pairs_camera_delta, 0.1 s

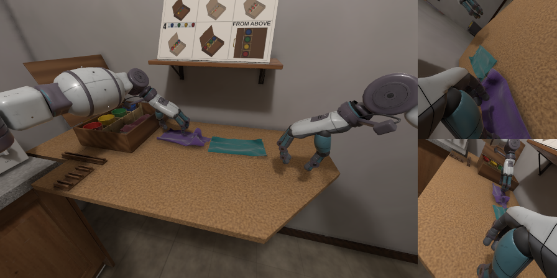R 269 67 503, 0 85 53, -80 -32 51, 40, tips 21 28 153, 30 88 155, 6 88 154. L -166 -55 795, 9 64 77, -97 -12 21, 74, tips 21 -11 153, 30 -105 154, 6 -105 154. Base. Head 10 32. Camera 1328, 0 -85 -52

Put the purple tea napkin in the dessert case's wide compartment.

R: position x=+0 y=+0 z=+1 rotation rx=+0.0 ry=+0.0 rz=+0.0 thumb thumb_x=+0 thumb_y=+0 thumb_z=+0 index index_x=+0 index_y=+0 index_z=+0 middle middle_x=+0 middle_y=+0 middle_z=+0 | L: position x=-12 y=+3 z=+11 rotation rx=-6.7 ry=-1.0 rz=+1.4 thumb thumb_x=+0 thumb_y=+0 thumb_z=+0 index index_x=+0 index_y=+0 index_z=+0 middle middle_x=+0 middle_y=+0 middle_z=+0 | head pan=-0.1 tilt=+0.0
